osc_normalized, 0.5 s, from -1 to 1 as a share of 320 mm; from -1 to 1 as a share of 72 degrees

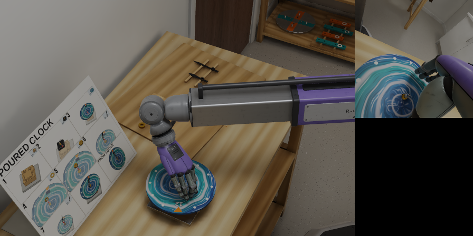R 651 237 96, 5 -3 -100, -83 56 -6, 93, tips 15 -10 122, 21 103 119, 4 104 123, -13 105 120, -29 101 99. Base. Camera 390 1247 1369, 18 -69 -70, -96 -27 1

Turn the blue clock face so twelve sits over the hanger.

[0.000, 0.000, 0.000, 0.000, 0.000, 0.000, -0.41, 0.000, 0.000, 0.000, -0.010, 0.000, 0.000, 0.006, -0.195, -0.112, 0.012, -0.222, -0.124, 0.031, -0.212, -0.078, 0.000, 0.000, 0.000]
